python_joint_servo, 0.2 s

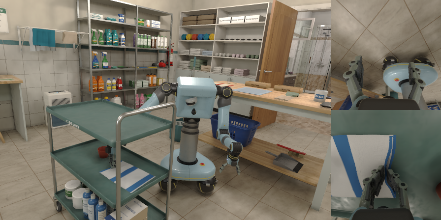R joints 44 40 62 38 -90 22, 563 -563 493, 10 3 -99, -63 -78 -9, 8. L joints 27 0 92 0 -115 0, 449 242 420, -23 0 -97, 0 -100 0, 104. Torso joints 141. Camera 1790 -269 1233, -96 2 -27, 0 100 6
right.servo_j([0.764, 0.691, 1.087, 0.666, -1.568, 0.382])
right.gripper.move(0.008)
left.servo_j([0.471, 0.002, 1.599, 0.005, -2.009, 0.001])
left.gripper.move(0.104)
torso.move(0.141)

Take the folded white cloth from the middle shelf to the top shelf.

right.servo_j([0.768, 0.681, 1.076, 0.650, -1.571, 0.378])
right.gripper.move(0.005)
left.servo_j([0.472, 0.001, 1.599, 0.003, -2.011, 0.001])
